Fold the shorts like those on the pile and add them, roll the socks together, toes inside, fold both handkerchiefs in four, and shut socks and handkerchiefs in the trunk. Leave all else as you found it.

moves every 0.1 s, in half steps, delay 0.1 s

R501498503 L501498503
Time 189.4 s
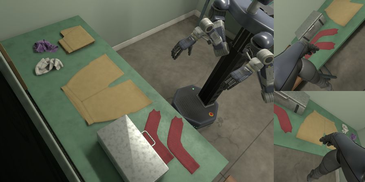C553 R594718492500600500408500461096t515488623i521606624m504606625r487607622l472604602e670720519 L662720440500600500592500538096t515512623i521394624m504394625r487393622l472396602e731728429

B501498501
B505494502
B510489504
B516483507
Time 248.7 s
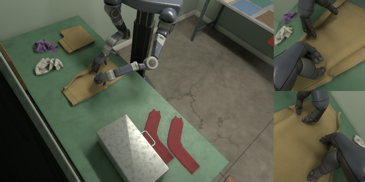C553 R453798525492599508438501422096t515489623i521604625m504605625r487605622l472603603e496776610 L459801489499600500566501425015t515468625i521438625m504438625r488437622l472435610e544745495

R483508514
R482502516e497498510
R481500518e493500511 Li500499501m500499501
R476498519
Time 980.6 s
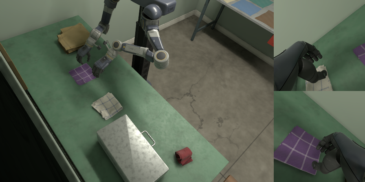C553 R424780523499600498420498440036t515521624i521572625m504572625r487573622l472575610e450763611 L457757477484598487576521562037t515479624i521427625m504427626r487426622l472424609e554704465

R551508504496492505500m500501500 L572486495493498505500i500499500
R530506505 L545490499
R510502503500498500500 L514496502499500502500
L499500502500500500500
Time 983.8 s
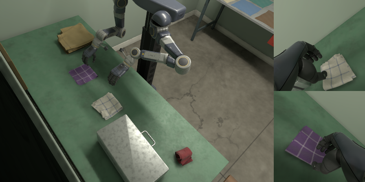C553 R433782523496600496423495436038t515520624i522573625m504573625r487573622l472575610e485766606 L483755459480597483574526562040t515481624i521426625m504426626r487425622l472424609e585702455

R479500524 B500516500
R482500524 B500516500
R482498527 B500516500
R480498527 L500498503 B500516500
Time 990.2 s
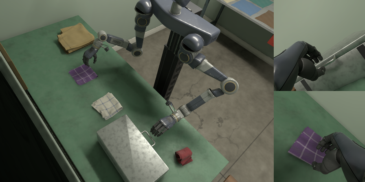C553 R435782521496600497423495437038t515520624i521573625m504573625r487573622l472575610e523766553 L549770377439565455552576539019t515468623i521434625m504434625r487434622l473432609e651708425

Lt500503501i500501500m500501500
L502498504t499507502m500499501
R500506503500500503500t500501500
R500518503505500507500
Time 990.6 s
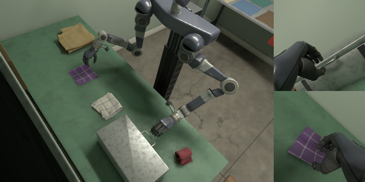C553 R435782521496600496423495437038t515520624i521573625m504573625r487573622l472575610e523766553 L549770378439564454551577539019t515470624i521436625m504435625r487434622l473432609e651708425

R499526504505500509500i500499500m500499500r500499500l500499500
R500528503507500511500
R499528504507500511500t500503500
R500528503505498512500t500501500i500499500m500499500
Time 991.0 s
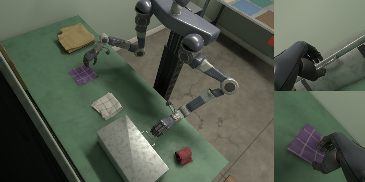C553 R434788522489599501423492436036t515521624i521572625m504572625r487573622l472575610e528766552 L549770377439564454551576539021t515472624i521435625m504435625r487434622l473432609e651708425

R500528503505500509500
R500528503503500505500
R500528503
R499528502
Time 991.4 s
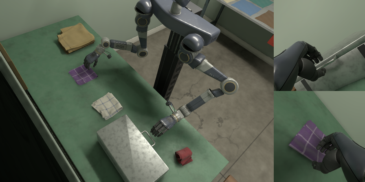C553 R434794522483599504424490436034t515522624i521572625m504572625r487573622l472574610e533766552 L549770377439564454551576539021t515472624i521435625m504435625r487434622l473432609e651708425

R499528502
R500528503
R500522503
hold
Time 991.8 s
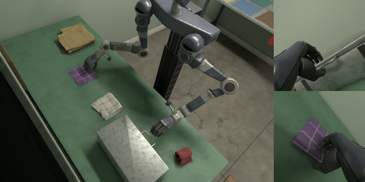C553 R434800522484599504424490436034t515522624i521572625m504572625r487573622l472574610e534766552 L549770377439564454551576539021t515472624i521435625m504435625r487434622l473432609e651708425

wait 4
R499500502
hold
hold
hold
Rt500502500i500499500m500499500r500494500l500494500
Rt501507499i499496500m500498500
R499500502t501513497i499494499m500496499
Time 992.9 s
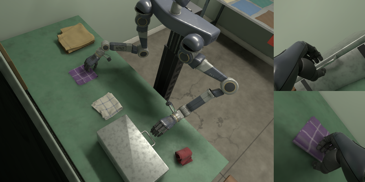C553 R433801522483599504424490436034t515522624i521571625m504571625r487571622l472573610e534766552 L549770377439564454551576539021t515472624i521435625m504435625r487434622l473432609e651708425

Rt501513497i500493499m500496499r500497500l501497500
Ri500495499m500496499r500497500l501497500
Rt499494502i500502501m500501501
Rt499497501i500500501m500500501r500497500l500497500
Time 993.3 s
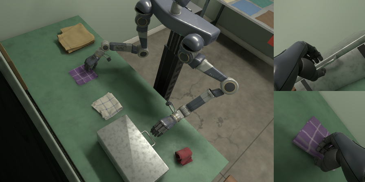C553 R433801522483599504424490436015t516536622i521564624m504567624r487565622l473567610e534766552 L549770377439564454551576539021t515472624i521435625m504435625r487434622l473432609e651708425

Ri500499500m500499500
Rt500504499i500496499m500497499r500498500l500498500
Rt500496501i500501500m500499500r500503500l500504500
R499500502t500497501i500501500r500499500l500499500
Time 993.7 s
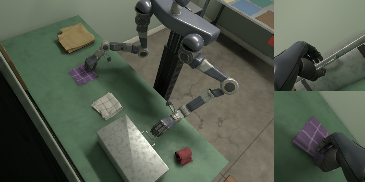C553 R433801522483599504424490436017t515533623i521563625m504566625r487562622l473564610e534766552 L549770377439564454551576539021t515472624i521435625m504435625r487434622l473432609e651708425

Rt501504500i500497500m500499500r500498500
Rt501513497i500493498m500497499
Rt501514496i500492498m500496499r500498500l500498500
Rt499496501i500502500m500500501
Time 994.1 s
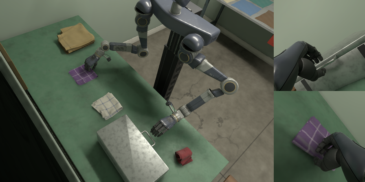C553 R433801522483599504424490436011t516536623i521561624m504565625r487561622l473563610e534766552 L549770377439564454551576539021t515472624i521435625m504435625r487434622l473432609e651708425

Rt500499501i500500501m500499500r500498500l500498500
Rt501507498i500496499m500497499
Rl500498500
R500500500t499493503i500502502m500499501r500501500l500501500
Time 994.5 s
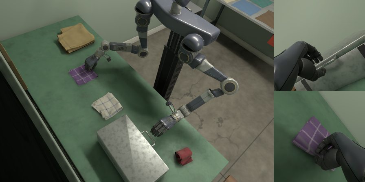C553 R433801522483599504424490436005t516540622i521558624m504562624r487559622l472561610e534766552 L549770377439564454551576539021t515472624i521435625m504435625r487434622l473432609e651708425

Rt499495502i500502501m500502501r500499500l500499500
Rt500503499i500498499m500499500r500498500l500498500
Rt500496501i500501500m500499500r500501500l500501500
Rt500497501m500501500r500498500l500498500
